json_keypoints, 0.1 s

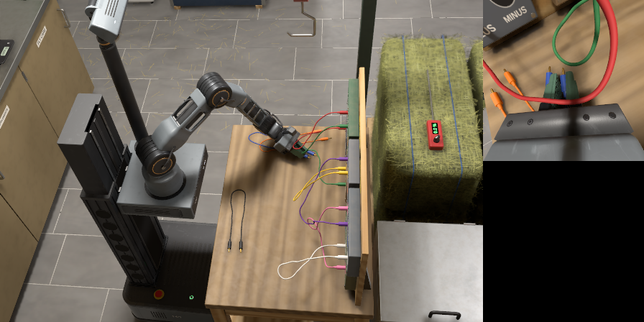R 556 215 32, 79 -32 -52, -37 -93 1, 12. Base. Camera 699 -1161 1812, -17 59 -79, 98 14 -10
{"arm": {"points": [460.7, 253.4, 94.1, 561.7, 229.5, 31.9, 550.0, 200.2, 32.1]}, "base": [0.0, 0.0, 0.000]}

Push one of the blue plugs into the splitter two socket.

{"arm": {"points": [418.2, 269.0, 114.0, 517.6, 241.5, 51.8, 510.4, 222.6, 52.0]}, "base": [0.0, 0.0, 0.001]}
